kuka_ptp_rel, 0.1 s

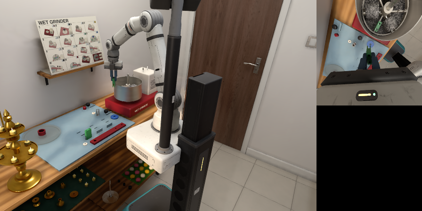R joints -1 17 108 0 55 47, 539 12 1061, 0 0 -100, -71 -70 0, 12. Torso joints 522. Base. Camera -656 809 1611, 62 -64 -46, -69 -72 6

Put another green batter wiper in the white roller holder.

PTP_REL {A1 2.19, A2 1.14, A3 -3.01, A4 0.12, A5 1.88, A6 -5.44}
GRIP(0.3)
